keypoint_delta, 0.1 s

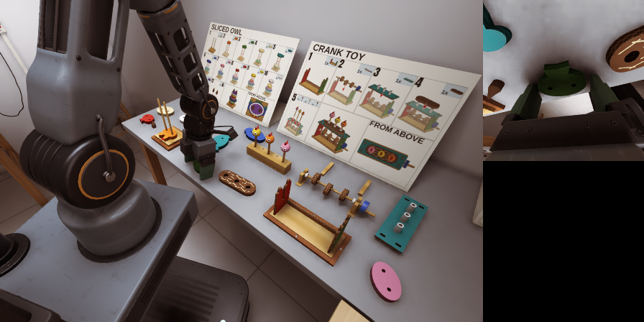R -136 462 499, -14 98 -10, 59 0 -81, 83. Base. Camera 1227, -1 67 75, 100 2 0

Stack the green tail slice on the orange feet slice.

R500500500509500488491500513 B500500500
